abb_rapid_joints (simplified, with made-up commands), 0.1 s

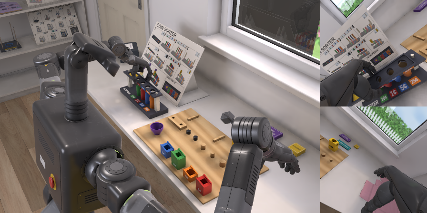R joints 93 85 -50 118 -94 90 -149, 418 -395 274, 0 0 -100, 100 0 0, 96, tips 15 -12 123, 21 106 124, 4 106 125, -13 107 122, -28 104 102. L joints 83 82 -69 93 81 -59 13, 521 491 118, -1 0 -100, -100 0 1, 46, tips 16 -15 125, 24 -76 125, 6 -76 125, -11 -43 56, -22 -42 51. Torso joints 189. Base. Camera -201 -881 985, 43 72 -55, 85 -53 -3
T_ROB_R: MoveAbsJ [93.4,85.5,-49.8,117.5,-93.6,89.6,-149.0], v10, fine, tool0;
T_ROB_R: g_MoveTo 96.0;
T_ROB_R: Set_thumb [15.0,-12.0,123.1];
T_ROB_R: Set_index [21.1,105.6,124.2];
T_ROB_R: Set_middle [4.0,106.3,125.3];
T_ROB_R: Set_ring [-12.5,106.7,121.6];
T_ROB_R: Set_little [-28.1,104.4,102.2];
T_ROB_L: MoveAbsJ [82.8,81.8,-69.5,93.4,80.6,-59.1,12.7], v10, fine, tool0;
T_ROB_L: g_MoveTo 45.7;
T_ROB_L: Set_thumb [15.6,-15.2,124.6];
T_ROB_L: Set_index [24.2,-75.8,125.4];
T_ROB_L: Set_middle [6.2,-75.9,125.3];
T_ROB_L: Set_ring [-10.5,-43.3,55.6];
T_ROB_L: Set_little [-22.0,-41.9,50.8];
Set_torso [189.5];
Set_base [0.0,0.0,0.0];

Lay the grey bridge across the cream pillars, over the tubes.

T_ROB_L: MoveAbsJ [84.1,81.6,-68.3,93.4,80.9,-61.6,12.5], v60, fine, tool0;
T_ROB_L: g_MoveTo 62.0;
T_ROB_L: Set_thumb [15.5,-5.6,124.1];
T_ROB_L: Set_index [24.2,-86.4,125.4];
T_ROB_L: Set_middle [6.2,-86.4,125.3];
T_ROB_L: Set_ring [-10.5,-41.3,59.6];
T_ROB_L: Set_little [-22.1,-40.9,53.8];
Set_base [0.1,-0.1,0.0];
